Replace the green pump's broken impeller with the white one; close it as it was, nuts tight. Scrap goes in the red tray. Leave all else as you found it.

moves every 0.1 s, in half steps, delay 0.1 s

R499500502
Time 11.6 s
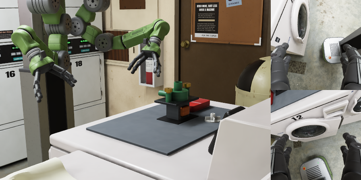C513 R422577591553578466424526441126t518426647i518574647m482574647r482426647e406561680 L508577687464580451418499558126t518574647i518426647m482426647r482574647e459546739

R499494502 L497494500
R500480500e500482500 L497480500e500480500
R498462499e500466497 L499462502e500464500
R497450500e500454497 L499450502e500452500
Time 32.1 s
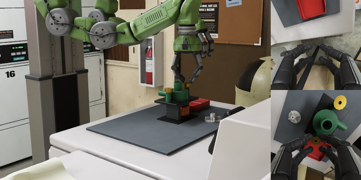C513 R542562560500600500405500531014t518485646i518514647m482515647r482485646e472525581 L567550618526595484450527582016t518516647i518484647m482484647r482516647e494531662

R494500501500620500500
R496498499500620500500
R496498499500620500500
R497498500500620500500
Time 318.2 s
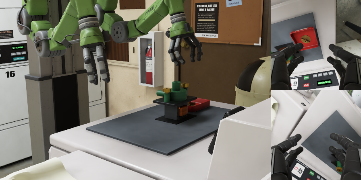C513 R471553516518595475501525597069t518458647i518542647m482542646r482458647e421532585 L549552603521596480584493553060t518538646i518462647m482461646r482538647e487528663

done
